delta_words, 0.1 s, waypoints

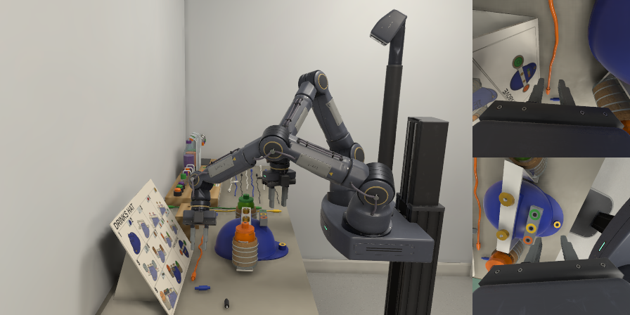R 156 469 1368, -1 100 0, 92 0 40, 38. L -116 591 1264, 0 90 -44, 100 -1 -2, 29. Base. Camera 648, 0 22 98, 100 -2 0

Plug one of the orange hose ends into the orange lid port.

R away 1 L away 1 tipaway 0 B500537500
